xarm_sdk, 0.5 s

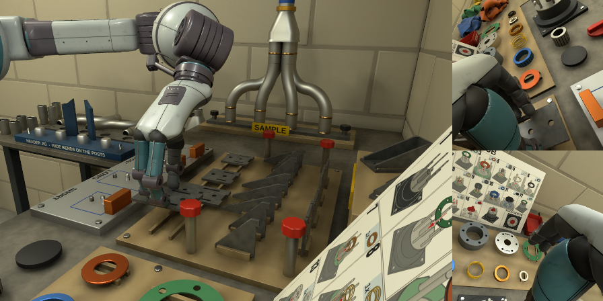R 672 -298 321, 0 0 -100, 93 -36 0, 119, tips 21 -14 152, 30 130 154, 6 130 155. L 789 48 65, 0 -1 -100, -11 99 -1, 38, tips 21 -29 153, 30 -84 155, 6 -91 154. Base. Camera 1069 -351 295, -38 87 -33, 91 40 2
right.set_servo_cartesian([672.4, -297.5, 321.3, -180.0, -0.2, 68.9])
right.set_gripper_position(850)
right.move_thumb(21.3, -13.6, 151.9)
right.move_index(29.9, 129.6, 153.6)
right.move_middle(5.7, 130.2, 154.5)
left.set_servo_cartesian([789.1, 48.3, 64.9, -179.2, 0.1, -173.5])
left.set_gripper_position(274)
left.move_thumb(21.2, -28.6, 153.3)
left.move_index(29.8, -84.1, 154.8)
left.move_middle(6.0, -90.7, 154.2)
base.move(0.0, 0.0, 0.0)

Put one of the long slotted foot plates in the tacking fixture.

right.set_servo_cartesian([671.6, -297.0, 321.8, -180.1, -0.1, 68.9])
left.set_servo_cartesian([699.0, 96.3, 69.5, -179.7, 0.2, -173.5])
left.set_gripper_position(168)
left.move_thumb(22.2, -40.2, 151.1)
left.move_index(29.6, -75.8, 152.9)
left.move_middle(6.0, -87.7, 153.5)
base.move(0.0, 0.1, 0.0)
